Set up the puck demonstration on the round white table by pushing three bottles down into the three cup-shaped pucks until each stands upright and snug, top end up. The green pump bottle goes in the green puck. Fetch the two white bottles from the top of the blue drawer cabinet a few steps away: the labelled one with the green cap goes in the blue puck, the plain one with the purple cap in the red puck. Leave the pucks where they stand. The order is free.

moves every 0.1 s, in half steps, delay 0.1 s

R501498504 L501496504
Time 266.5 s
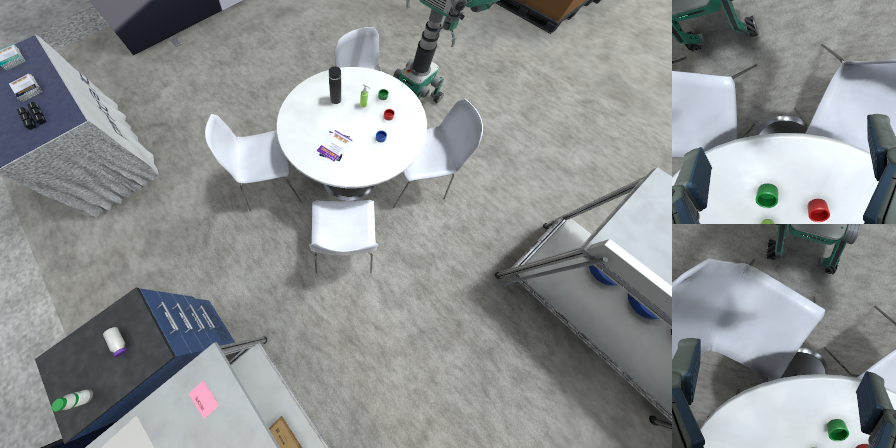C569 R600774758500600500569500427116e588692838 L664781671500600500569500427116e747714683

B500503501
B501512503
B502524507
B502536510
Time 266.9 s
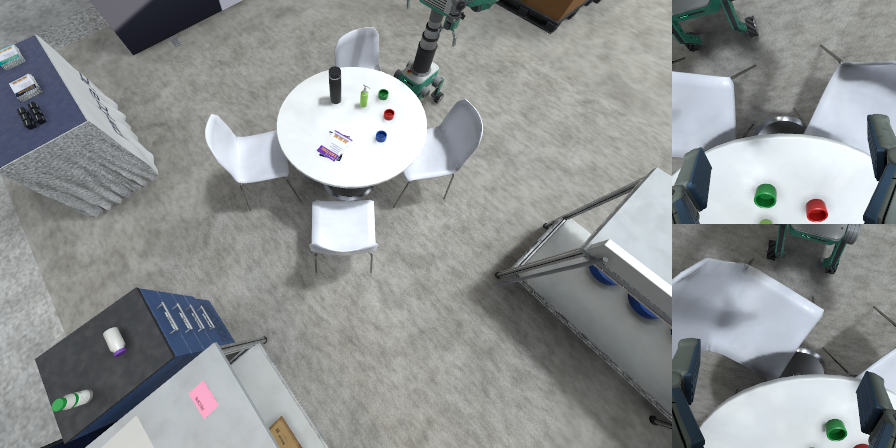C569 R601775756500600500569499428116e589692836 L666780670501600500569499428116e749714682

B502547513
L513502490 B503555516
B504561518
B504565519
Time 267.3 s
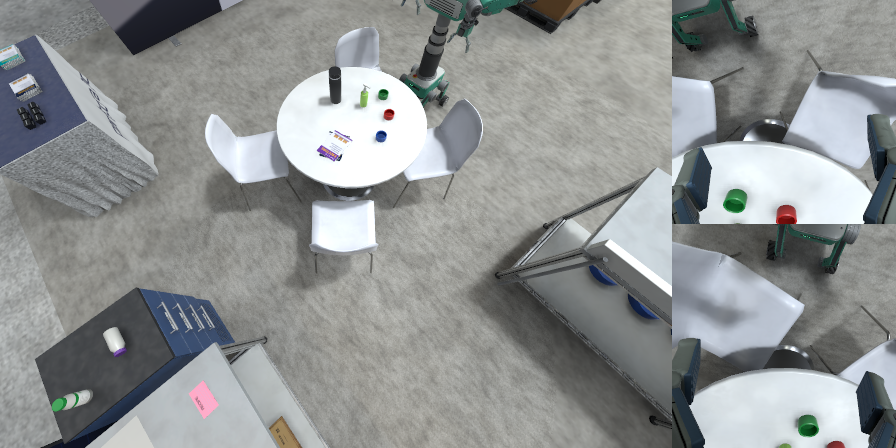C569 R618774736500600500572500431116e601692817 L686781652500600500572500431116e767715670

B503567519
R499496504 B503566519
B503563519
B503559518
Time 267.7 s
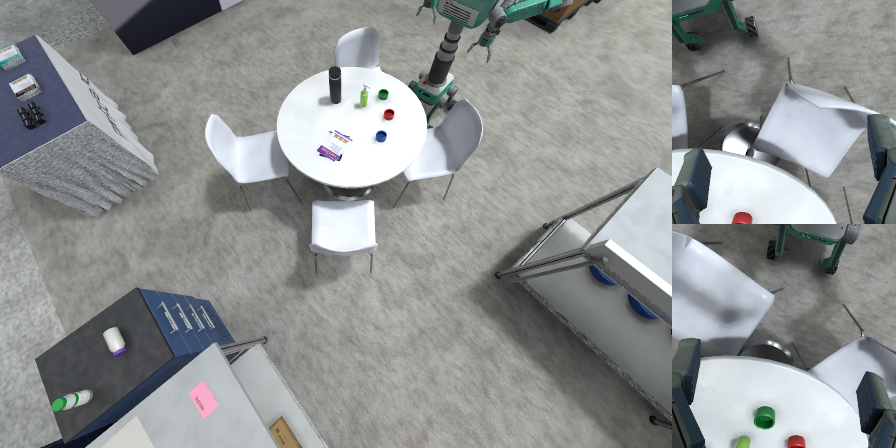C569 R641774711500600500576500435116e619692792 L714781631500600500576500435116e792714654

B503552515
B503544512
B502533510
B502522507
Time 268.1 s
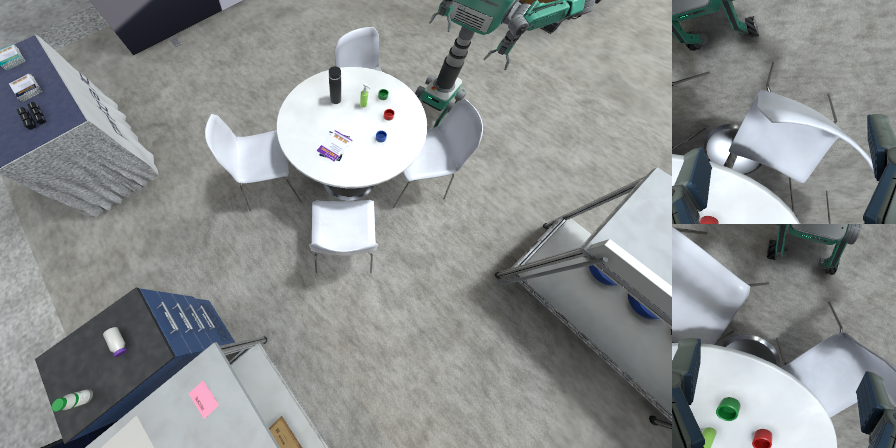C569 R659774693499600501579501438116e634692773 L735781616500600501578501438116e813714642

L493494509 B501510504
B506506507
B516511517
B528521530
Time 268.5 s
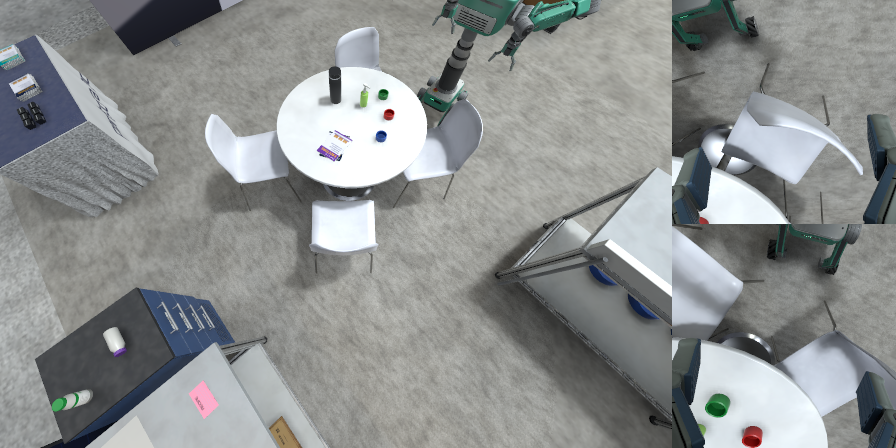C569 R662774688500600500580500440116e637692767 L740780613500600500580500440116e818713639

B538530540
B545536548
B547538551
B546536551
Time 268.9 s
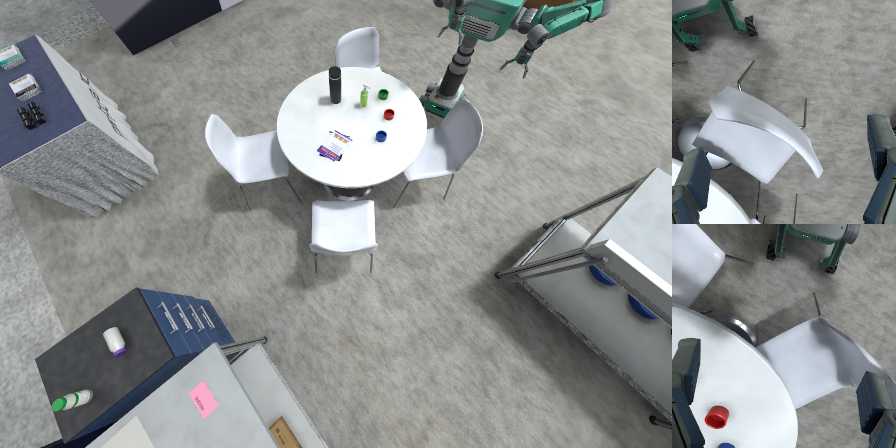C569 R671775658500600500587500450116e638692736 L757781593500600500587500450116e832714630

B542531546
B534524537
B523515525
B511506512
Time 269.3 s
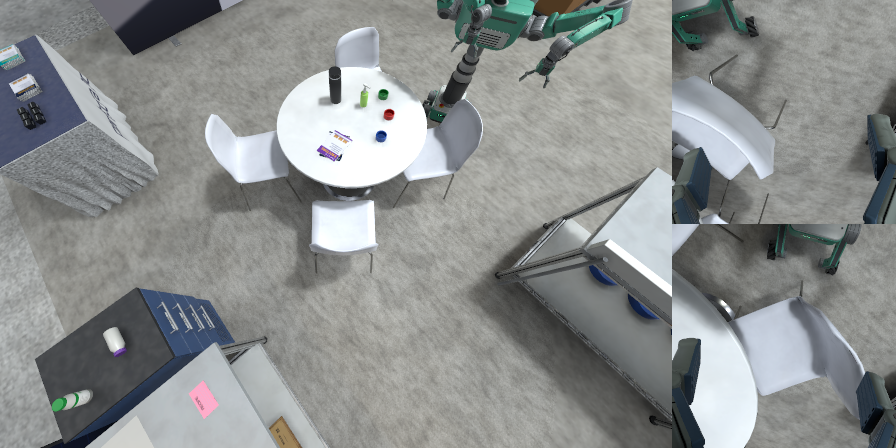C569 R686775629499600501592501461116e642692701 L779782575499600501592501461116e849714622

hold
hold
hold
hold
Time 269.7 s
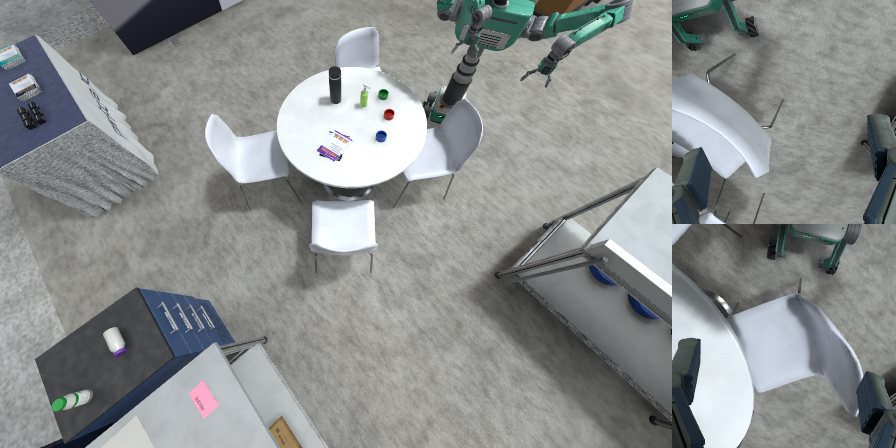C569 R684774628500600500593500462116e641692697 L779780576500600500592500462116e849713621

hold
hold
hold
hold
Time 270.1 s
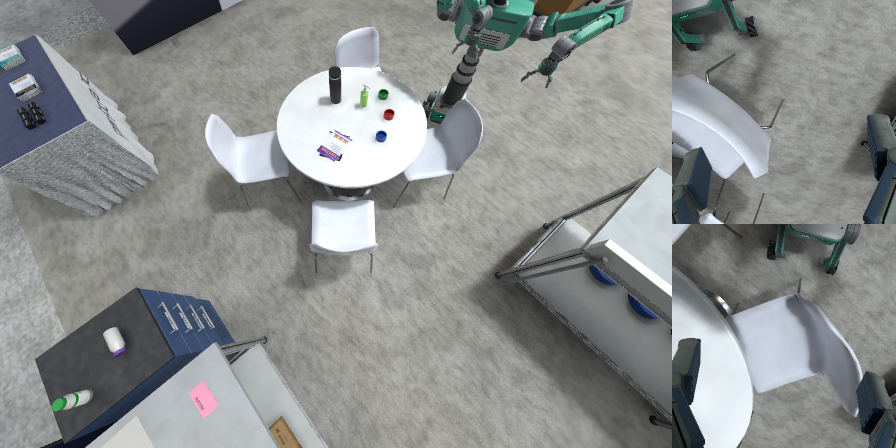C569 R686774628500600500593500462116e642692696 L780781575500600500592500462116e851714621

hold
hold
R498498502500502498500
R499500496497508494500
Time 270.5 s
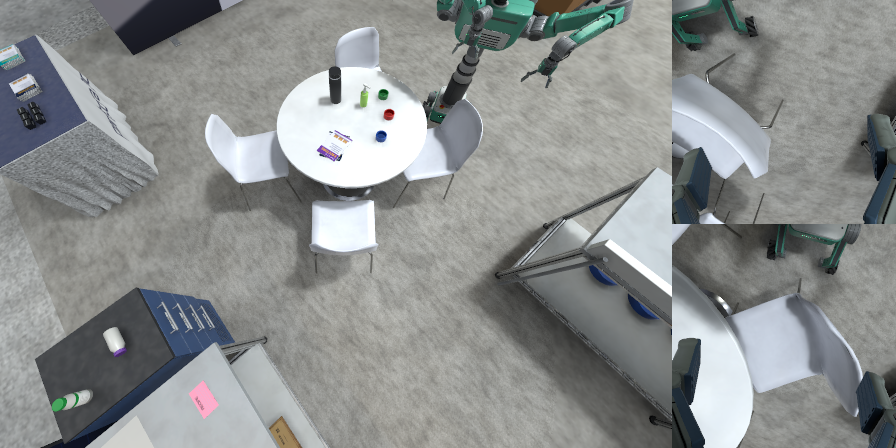C569 R685774628500600500593500462116e642692696 L780781575500600500592500462116e850714621

R498502488494516487500
R497504480493524477500
R494504471489532469500e468514503
R488504461489542463500e464514505
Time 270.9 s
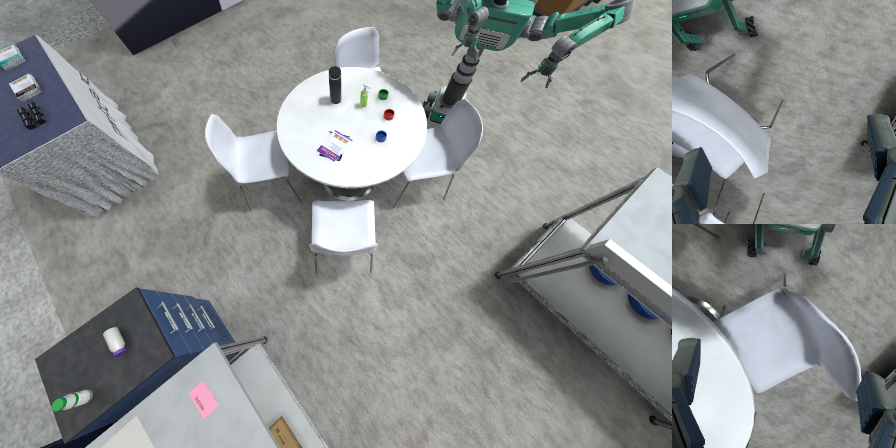C569 R685775624512599495586488450116e639693696 L780781575500600500592500462116e850714621

R483500450486552458500
R471496440485562452500
R454494432484570446500
R434494425483580442500
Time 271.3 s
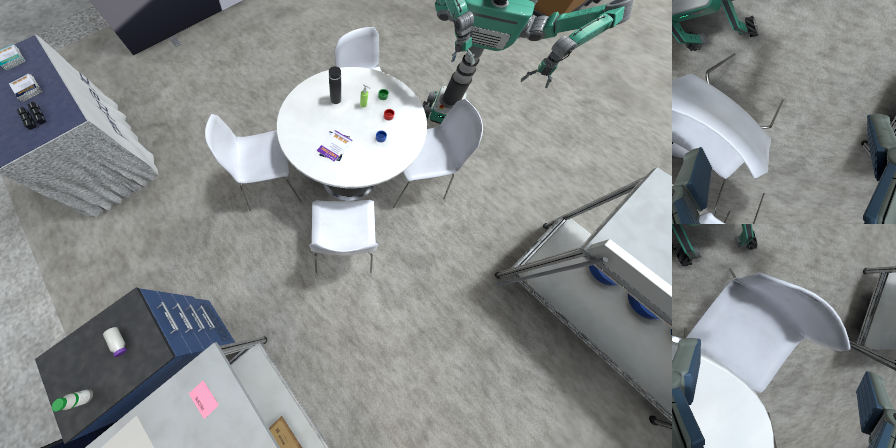C569 R681776612536590476551459425116e630697698 L780781575500600500592500462116e850714621

R409494420483588440500
R381496422485592438500
R352504431485596438500
R326514447487602439500
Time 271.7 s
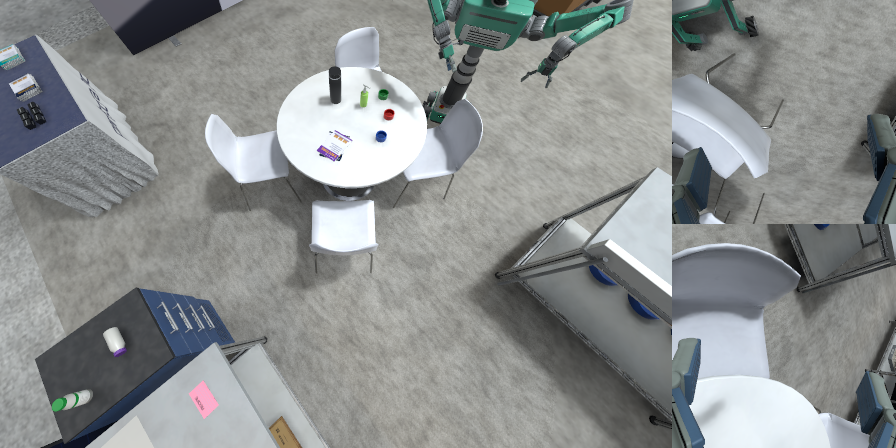C569 R660776595544566440477444421116e616705703 L780781575500600500592500462116e851714621

R305528466487604441500
R293544492488604445500
R287560519491604451500
R291572547492600457500e456550531
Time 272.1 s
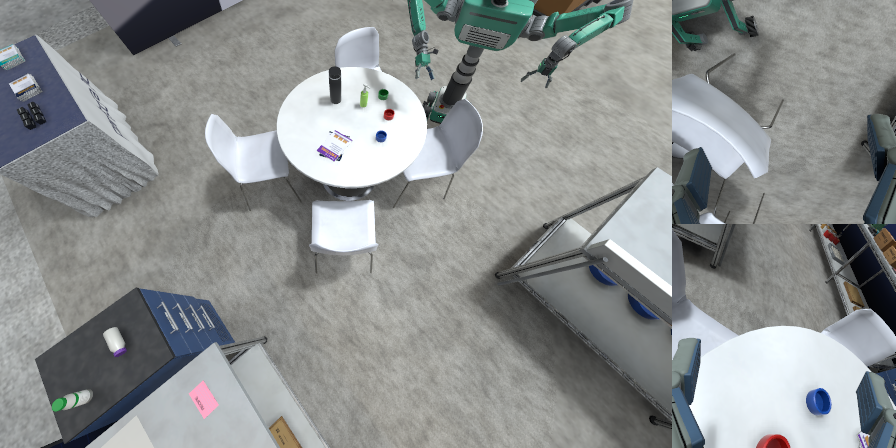C569 R619783590511548413412464469116e603715710 L780781575500600500592500462116e851714621

R304580569492596461500e460550530
R323584589493590467500e466548527
R347582599496582474500e471542524
R374576603497572480500e477536520 L502498502
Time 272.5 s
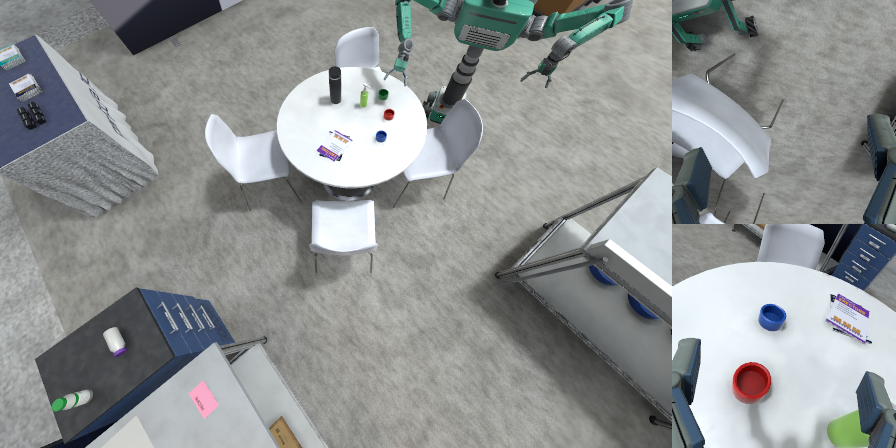C569 R579800605466546418406490533116e594725718 L780781575500600500592500462116e851714621

R399568600498564486500
R424556590501552490500
R448542572501540494500
R467526549501526496500
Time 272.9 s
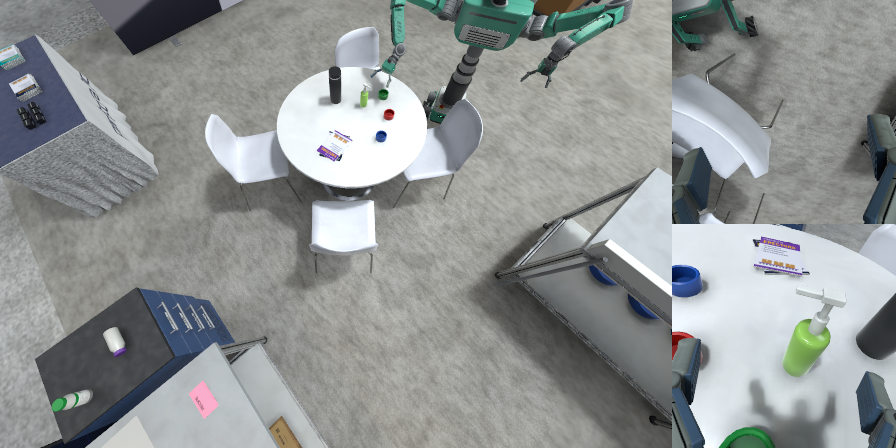C569 R559815624440551438427499569116e590733724 L780781575500600500592500462116e851714621

R486512526502514498500
hold
hold
hold
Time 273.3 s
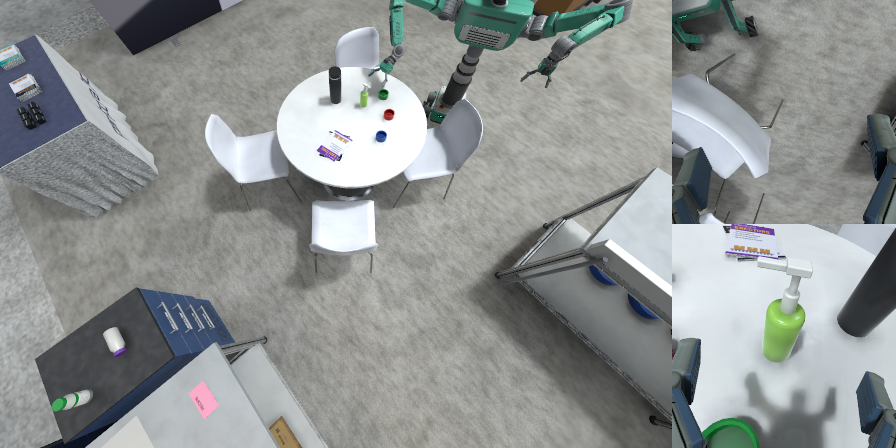C569 R556818629436552444434500575116e589735726 L780781575500600500592500462116e851714621

hold
hold
R504492501e505494491
Re503496493
R504492501
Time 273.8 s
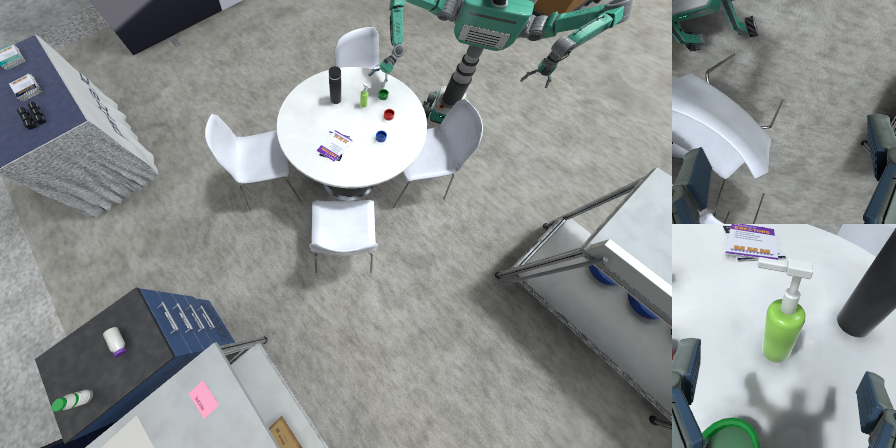C569 R556817629436552444434500575116e589734725 L780781575500600500592500462116e851714621

hold
hold
R482512485498500500487
R458528464498500502475
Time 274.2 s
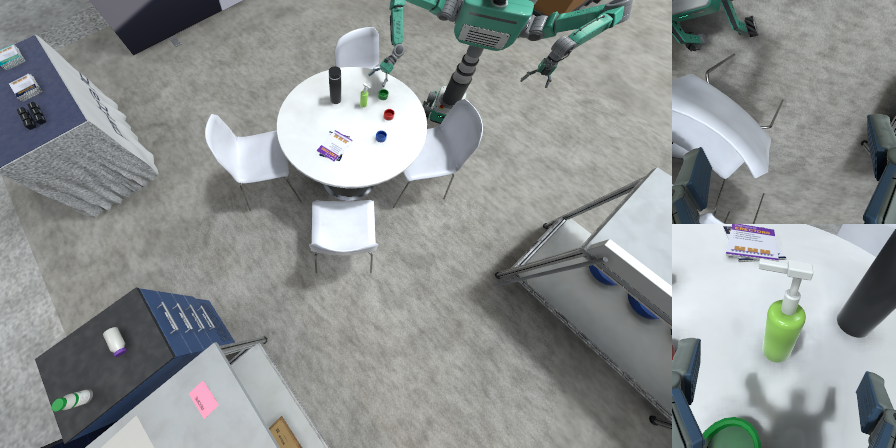C569 R556817629436552443434500575116e589734725 L780781575500600500592500462116e851714621

R442540450
R440542446500500500474
R444538452e504536433
R453534458e507534438
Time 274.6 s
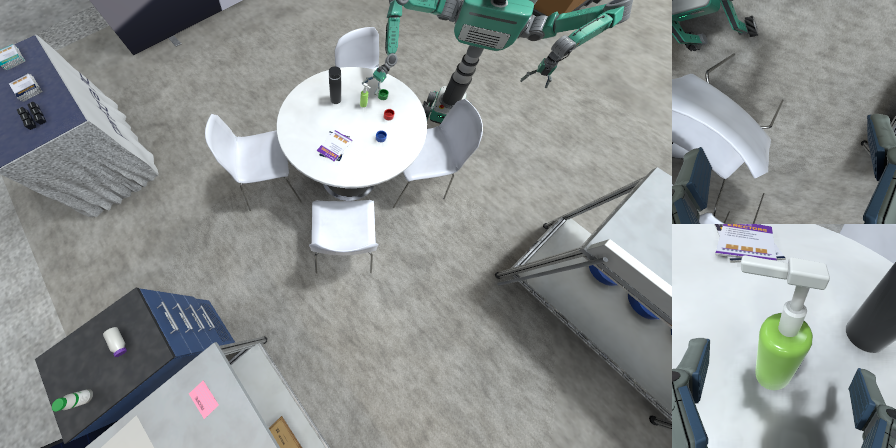C569 R544826619435552444434500576097e588741714 L779781575500600500592500462116e851714621

R465526467
R474518476
R486506488
hold
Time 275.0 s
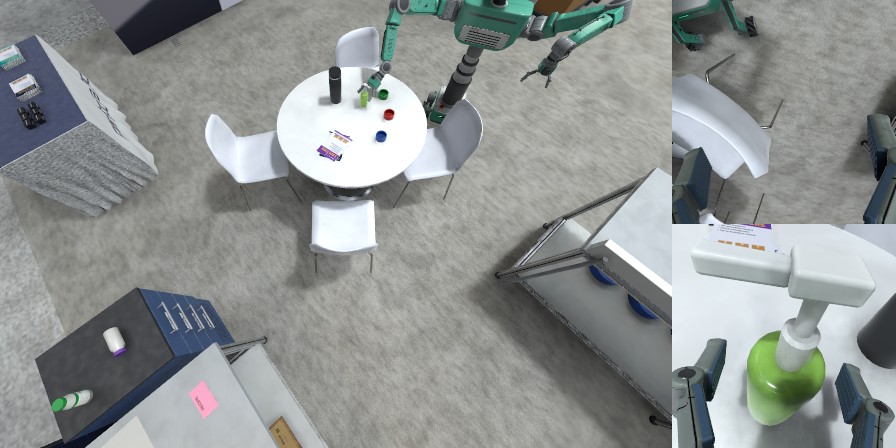C569 R536832612435552444434500575090e589747704 L779781575500600500592500462116e851714621

hold
R502496502500498500460
R502496502500500500460
R502496502500500500460
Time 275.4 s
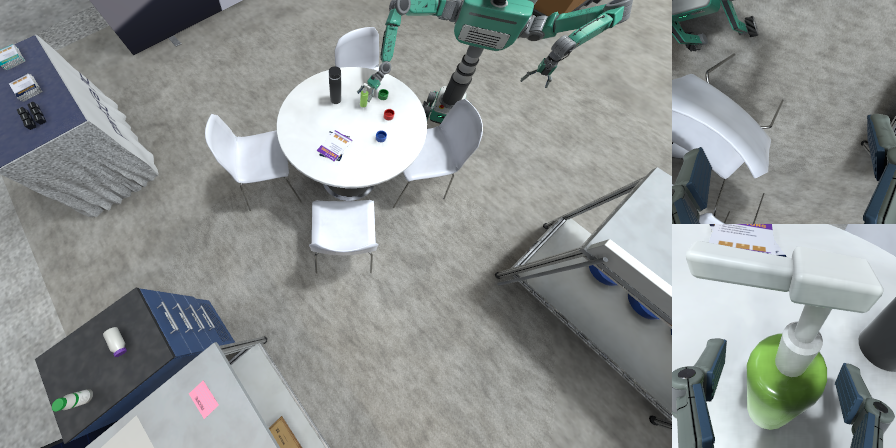C569 R536832612436551443434500575090e589747704 L780781575500600500592500462116e851714621

R502496502500500502460
R502496502500500502460
R502496502500500500460
R502496502500500500490
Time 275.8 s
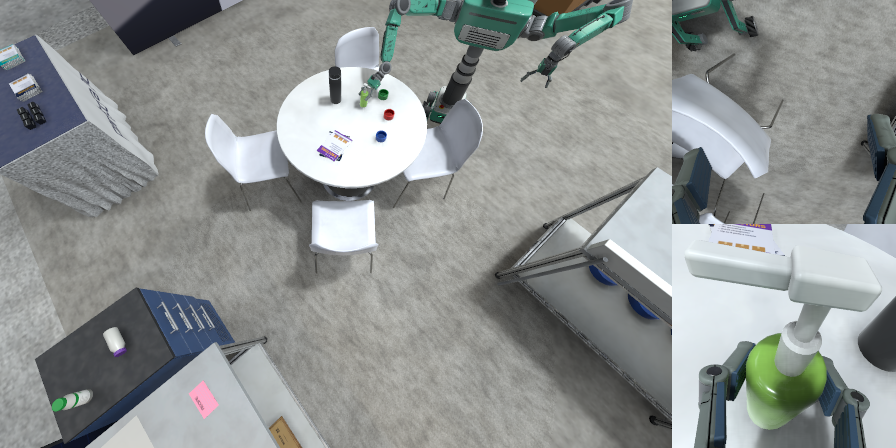C569 R536832612435551443434500575051e589748704 L780781575500600500592500462116e851714621

R502496502500500500490
R502496502500500500490
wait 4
R502464502
R509432505498500502500
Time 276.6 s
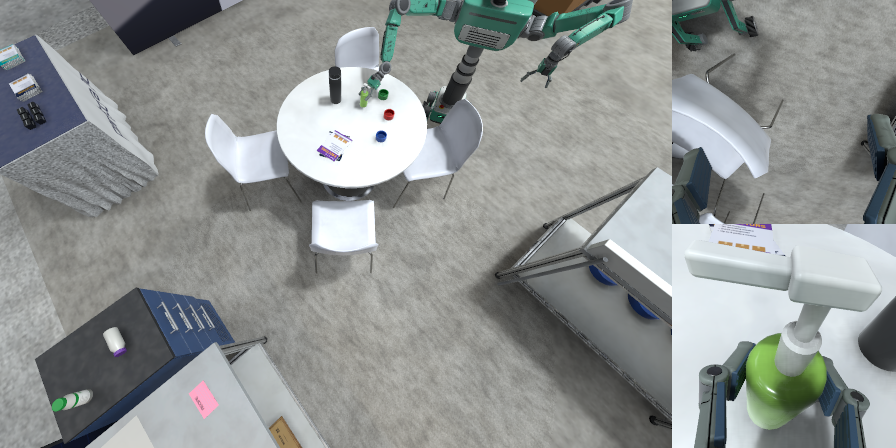C569 R536832612436551443434500575051e589748704 L780781575500600500592500462116e851714621

R533414517495500507500
R562424537491500509500e498460553
R582448549488500514500e492480558
R592470551486500516500
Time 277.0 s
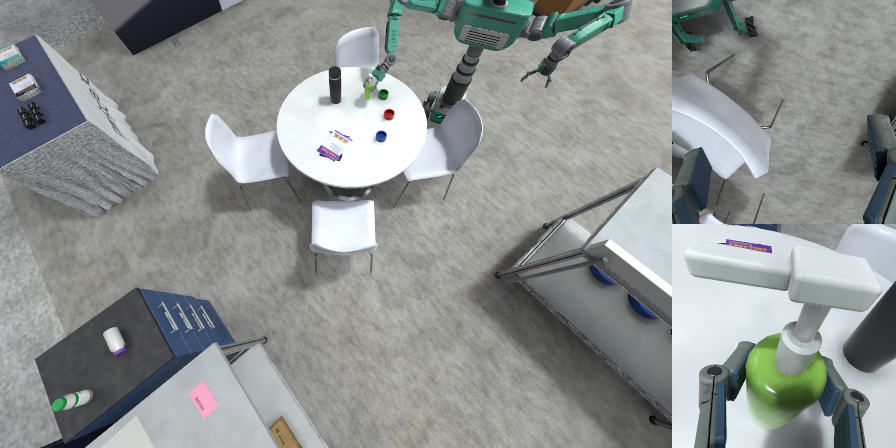C569 R545817617433546441434500575051e590739712 L779781575500600500592500462116e851714621

R597486552486500514500
R595492553488500514500
R586502550492500511500
R575510542493500507500
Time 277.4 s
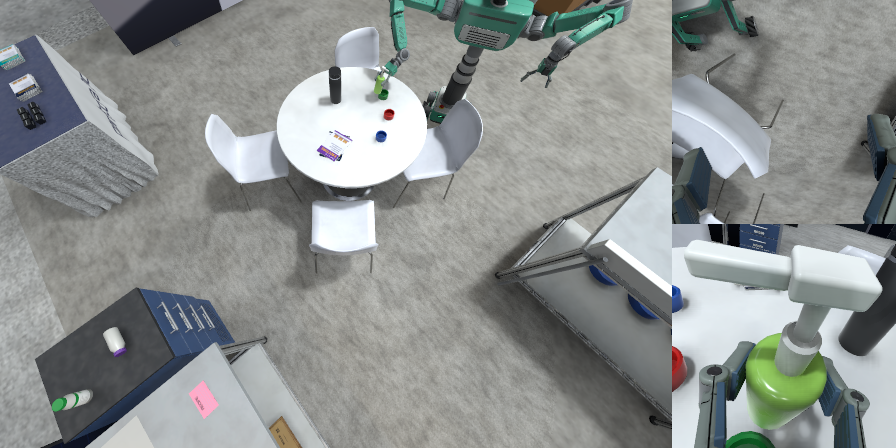C569 R565815628429534438434500575051e587740723 L780781575500600500592500462116e851714621

R557516532
R544514524
R524508515
hold
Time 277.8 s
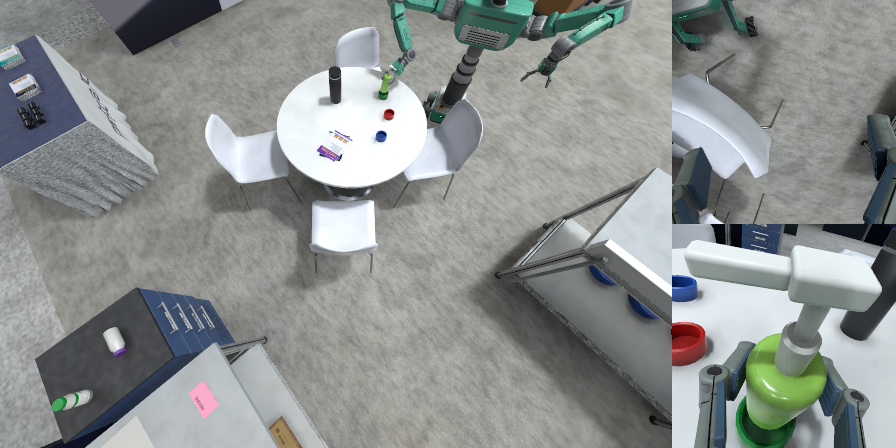C569 R576819634429531437434500575051e586744723 L780781575500600500592500462116e851714621

R502496502
hold
R502496502
R500504502e504500483
R498512500
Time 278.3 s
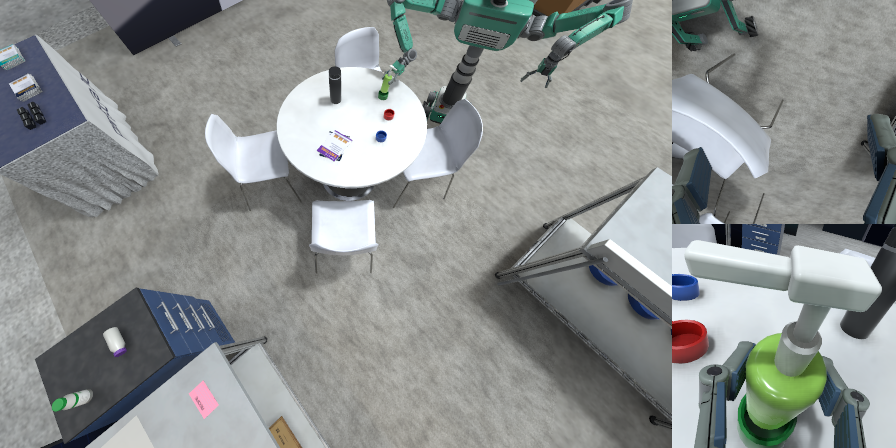C569 R576820634429531437434500575051e586744723 L780781575500600500592500462116e851714621

R500514500500502500500
R502508502
R505502505
R507498505
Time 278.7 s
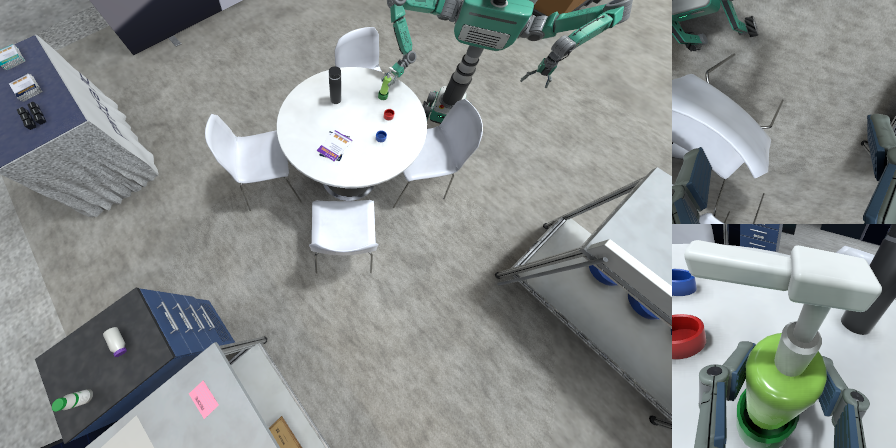C569 R575823634428531438434500576051e586745720 L779781575500600500592500462116e851714621

R502500500507500493500
R495502495514500486500
R489504492517500479500
R489508492517500479500
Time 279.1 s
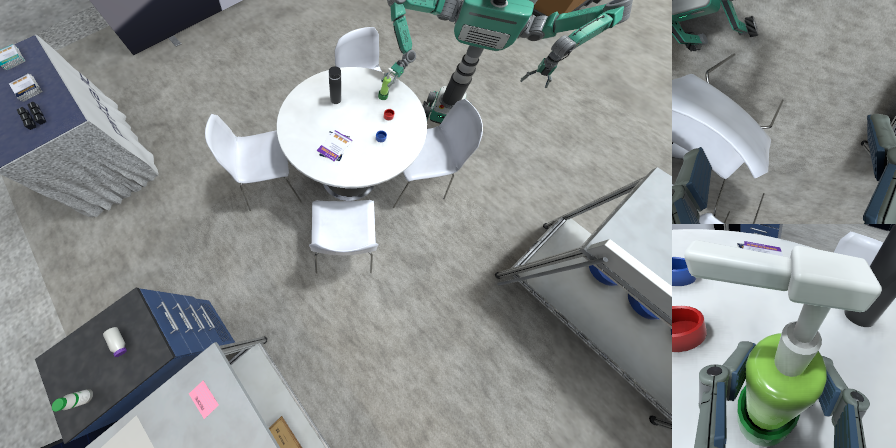C569 R575824633431540440435500576051e586744721 L780781575500600500592500462116e851714621

R493512493512500486500
R497518494507500491500
R500522498503500495500
R500520500
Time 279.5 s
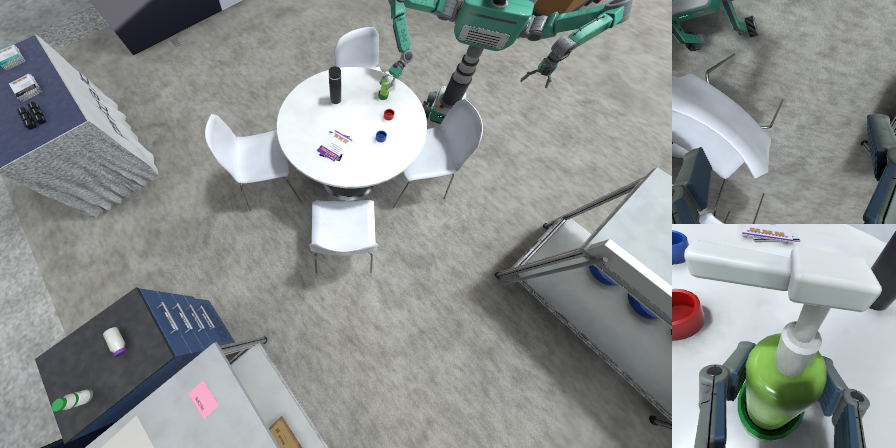C569 R573829632435551444435500576051e587741720 L780781575500600500592500462116e851714621

R500514502
R500508502
R500508502
hold
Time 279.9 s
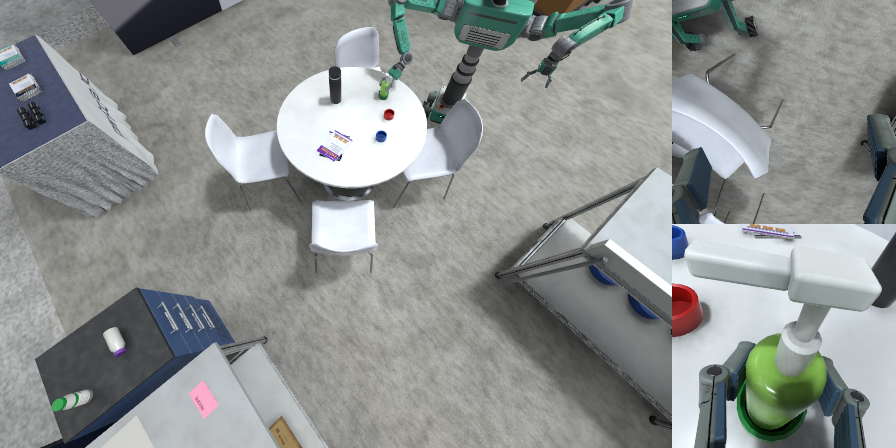C569 R573830631435551444435500576051e587743718 L780781575500600500592500462116e851714621

hold
R500498500500500500500
hold
hold
R501498504
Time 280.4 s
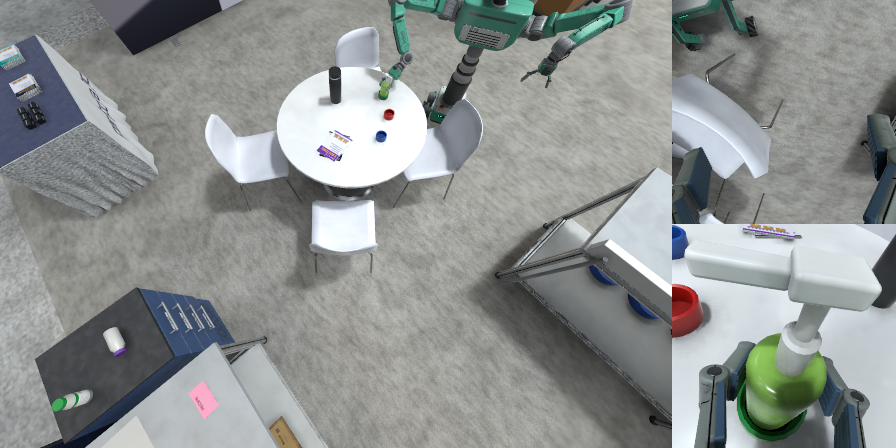C569 R573830631435551444434500576051e587743718 L780781575500600500592500462116e851714621

hold
R502496502
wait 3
R500496502500500500533
hold
hold
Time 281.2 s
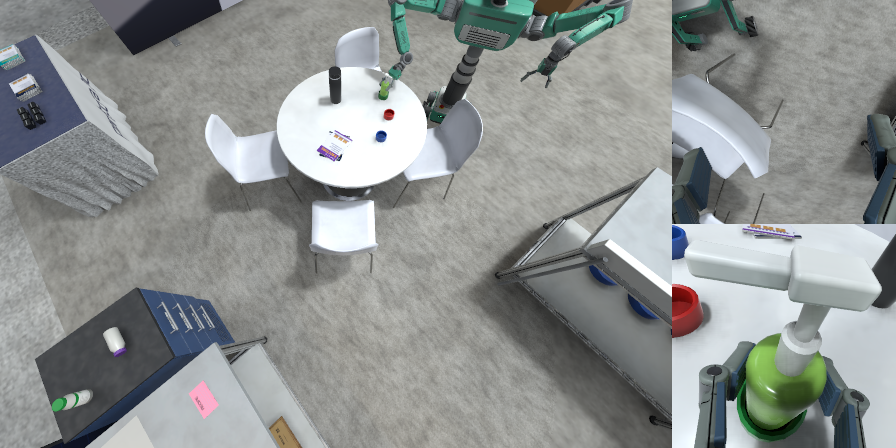C569 R573830631435551444435500576051e587743718 L780781575500600500592500462116e851714621

hold
hold
hold
R505496503
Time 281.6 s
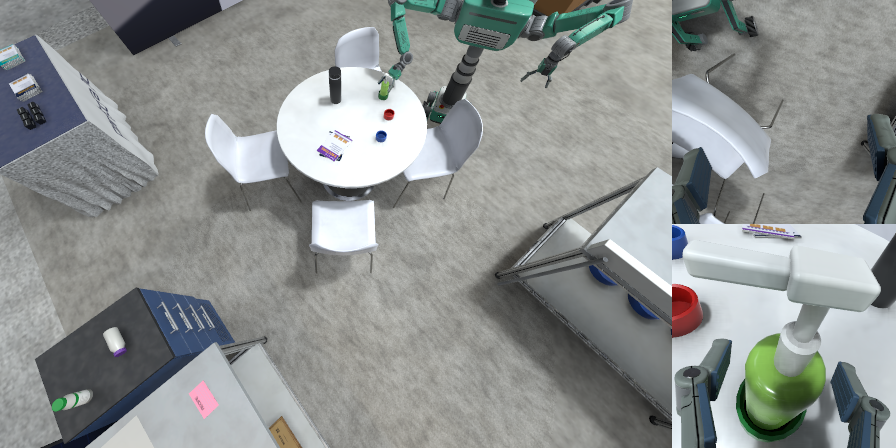C569 R573830631435551444435500576084e587743718 L780781575500600500592500462116e851714621

R521484519
R544470536
R565448543500496500500
R576434535500492500500
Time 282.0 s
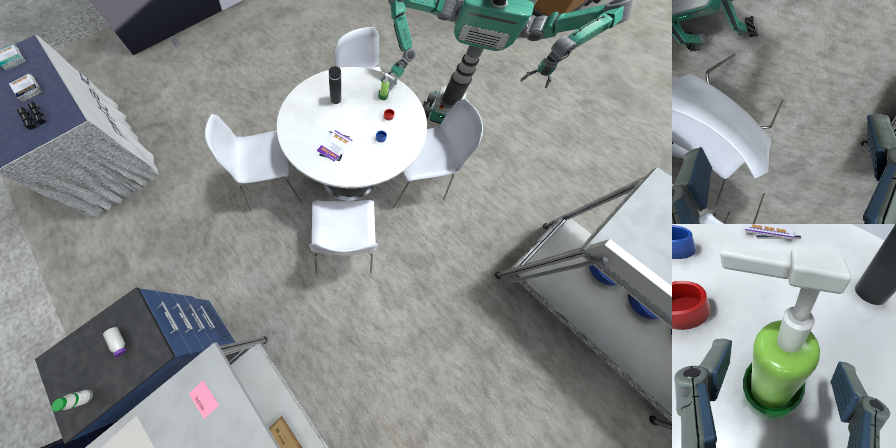C569 R579827636435551444434500575084e587741722 L780781575500600500592500462116e851714621

R582428508500484500500
R584428478502476500500e521448495
R583428458502472500500e527442480
R584430449500470500500e529444478
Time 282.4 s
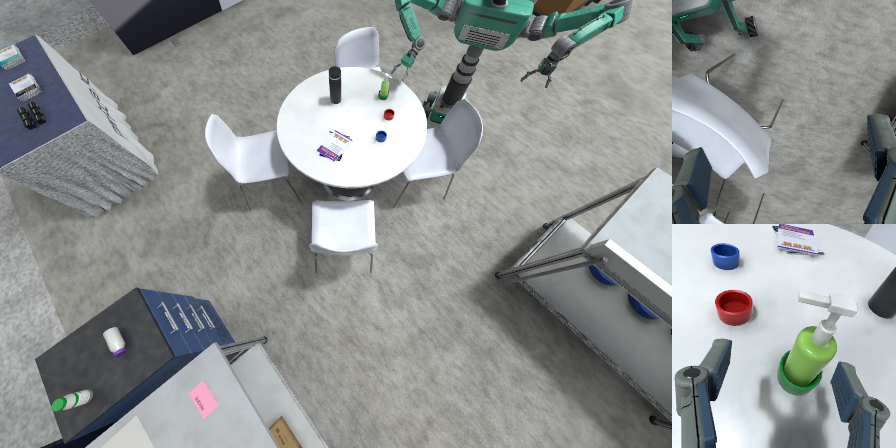C569 R595812635444552436425500566084e589733727 L780781575500600500592500462116e851714621

R584432449500470500500
R584430451500468500500
R584430451502468500500
R582430452502470500500
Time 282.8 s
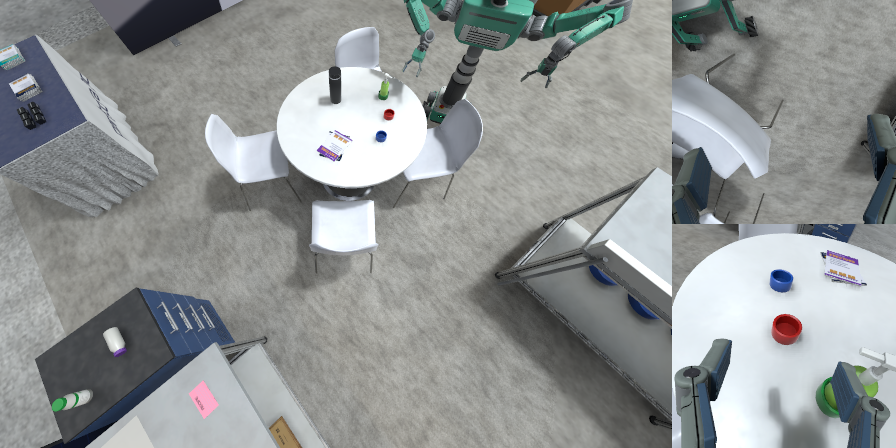C569 R613798625459552425412500548084e596722723 L780781575500600500592500462116e851714621

R574436455500472500500
R567444462500474498500
R552454470500478498500e529468490
R539464478500484498500e525474490
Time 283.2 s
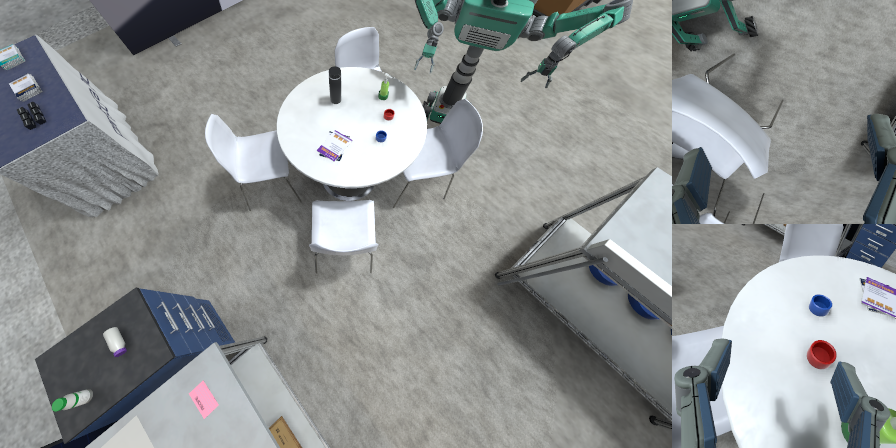C569 R628786615474553419405499530084e603712720 L780781575500600500592500462116e851714621

R523478489500490500500
hold
hold
R498498502
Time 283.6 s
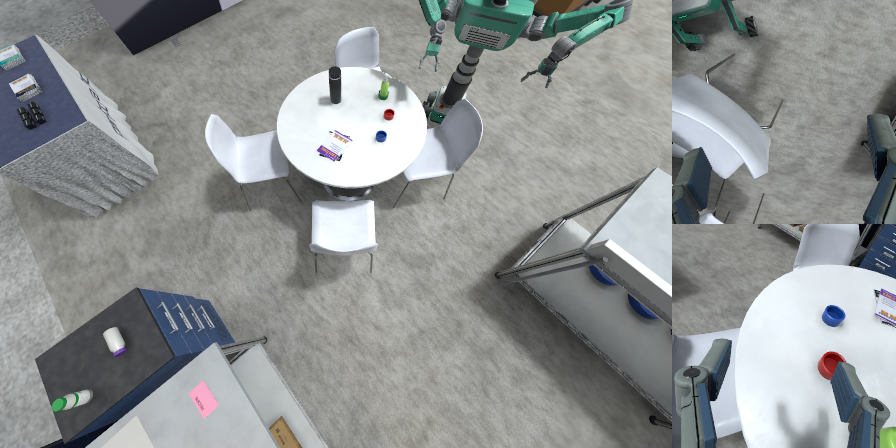C569 R632783613479553418403499524084e607708719 L780781575500600500592500462116e851714621

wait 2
R498498502
R497498505
R497498505
hold
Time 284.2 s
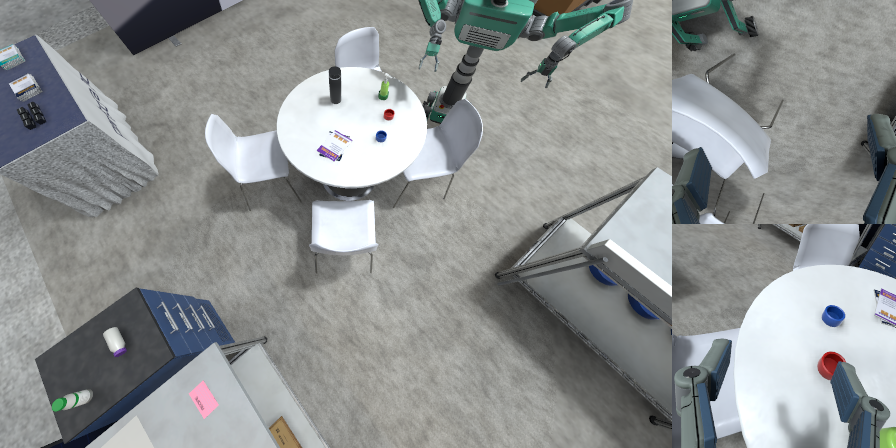C569 R632783613479553418403499524084e607708719 L780781575500600500592500462116e851714621

R498498502
hold
B500501500
B500506497
B500516493
